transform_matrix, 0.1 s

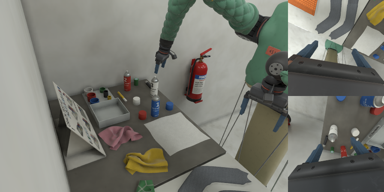R 436 -565 251, 4 -17 -98, 87 48 -5, 90. L 519 170 384, 0 0 -100, 18 -98 0, 110. Base. Camera 1175 442 838, -44 -71 -55, -86 51 3
right matrix: -0.485 0.874 0.039 0.436 0.858 0.483 -0.175 -0.565 -0.171 -0.051 -0.984 0.251; gripper: 0.090
left matrix: 0.984 0.176 0.001 0.519 0.176 -0.984 0.000 0.170 0.001 0.000 -1.000 0.384; gripper: 0.110
base: 0.000 0.000 0.000

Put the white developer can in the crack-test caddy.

right matrix: -0.346 0.938 0.028 0.435 0.915 0.344 -0.209 -0.579 -0.206 -0.047 -0.977 0.242; gripper: 0.088
left matrix: 0.984 0.176 0.001 0.519 0.176 -0.984 0.000 0.170 0.001 0.001 -1.000 0.384
